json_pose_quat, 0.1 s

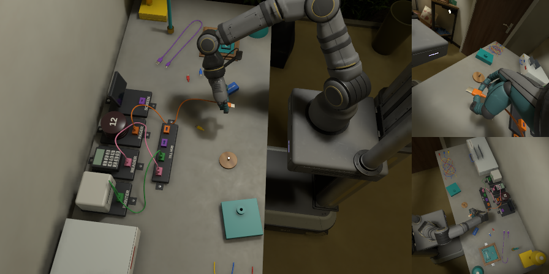R 399 36 106, -29 -5 -95, -9 100 -3, 5, tips 15 27 90, 16 50 92, 5 38 52. Base. Camera 437 622 1047, 2 -44 -90, -99 -12 4
{"arm": {"position": [0.399, 0.036, 0.106], "rotation": [0.149, 0.041, -0.988, 0.021], "gripper": 0.005, "thumb": [0.015, 0.027, 0.090], "index": [0.016, 0.050, 0.092], "middle": [0.005, 0.038, 0.052]}, "base": [0.000, 0.000, 0.000]}

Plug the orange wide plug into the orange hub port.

{"arm": {"position": [0.470, 0.066, 0.133], "rotation": [-0.030, 0.053, -0.997, 0.038], "gripper": 0.000, "thumb": [0.016, 0.042, 0.081], "index": [0.018, 0.035, 0.082]}}
